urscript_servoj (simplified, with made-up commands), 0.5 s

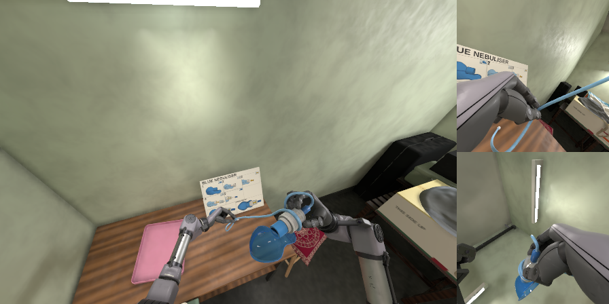R joints 23 23 100 146 -71 21, 448 -144 680, -64 64 42, 77 49 41, 26, tips 15 25 125, 22 65 125, 5 68 126, -12 43 56, -28 40 51. L joints 30 -2 51 79 -51 -21, 629 24 260, -1 -93 -37, -99 6 -13, 0, tips 15 -37 126, 21 -54 126, 5 -50 127, -12 -43 56, -28 -40 51. Torso joints 704. Base. Head 6 40. Camera 245 9 1028, 76 8 -64, 10 -99 0
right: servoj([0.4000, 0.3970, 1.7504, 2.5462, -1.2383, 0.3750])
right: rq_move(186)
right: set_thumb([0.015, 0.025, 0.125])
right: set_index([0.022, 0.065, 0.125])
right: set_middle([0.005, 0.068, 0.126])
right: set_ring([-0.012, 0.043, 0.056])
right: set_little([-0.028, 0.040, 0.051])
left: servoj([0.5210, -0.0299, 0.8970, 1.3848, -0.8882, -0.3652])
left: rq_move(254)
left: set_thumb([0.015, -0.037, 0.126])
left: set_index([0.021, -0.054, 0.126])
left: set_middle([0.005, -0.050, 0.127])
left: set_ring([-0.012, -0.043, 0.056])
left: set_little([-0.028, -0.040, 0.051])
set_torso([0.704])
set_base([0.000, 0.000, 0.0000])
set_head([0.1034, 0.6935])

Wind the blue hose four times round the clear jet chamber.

right: servoj([0.5429, 0.0721, 1.5309, 2.5748, -1.0533, -0.0333])
right: rq_move(226)
right: set_thumb([0.019, 0.062, 0.111])
right: set_index([0.021, 0.048, 0.119])
right: set_middle([0.005, 0.049, 0.118])
right: set_little([-0.027, 0.040, 0.051])
left: servoj([0.5147, -0.0384, 0.9083, 1.4508, -0.8768, -0.2035])
left: rq_move(255)
left: set_thumb([0.016, -0.055, 0.120])
left: set_index([0.020, -0.045, 0.123])
left: set_middle([0.005, -0.043, 0.123])
left: set_little([-0.027, -0.039, 0.051])
set_base([0.000, 0.000, 0.0002])
set_head([0.1014, 0.6940])
